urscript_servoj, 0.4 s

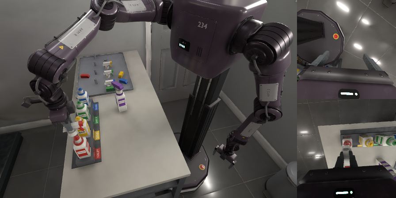R joints 100 5 -123 43 -73 30 -27, 644 -129 1109, 0 0 -100, -39 -92 0, 16. L joints -22 21 -58 34 8 -6 59, -58 282 568, -1 0 -100, 0 100 0, 110. Torso joints 903. Base. Camera 646 370 1625, -45 -56 -69, -78 63 0
servoj([1.7395, 0.0873, -2.1503, 0.7563, -1.2823, 0.5184, -0.4749]) # right
rq_move(219) # right
servoj([-0.3860, 0.3621, -1.0174, 0.6005, 0.1386, -0.0990, 1.0369]) # left
rq_move(0) # left
set_torso([0.903])
set_base([0.000, 0.000, 0.0000])

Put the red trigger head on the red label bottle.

servoj([1.7288, 0.0924, -2.1473, 0.7622, -1.2722, 0.5075, -0.4690]) # right
rq_move(254) # right
